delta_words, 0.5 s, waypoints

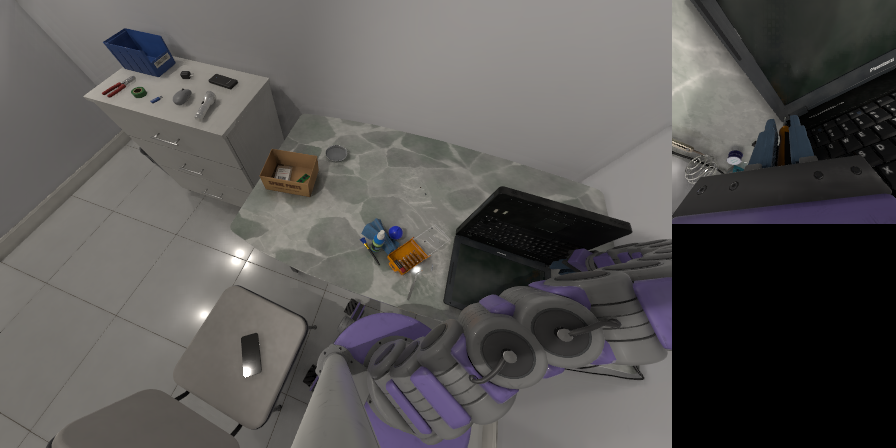R 747 735 204, 10 97 20, -76 -6 64, 19. Base. Camera 796, 0 89 45, 100 0 0

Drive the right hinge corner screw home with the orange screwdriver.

R left 1 down 4 away 1 cw 6 tipleft 1 close 19 B500500500
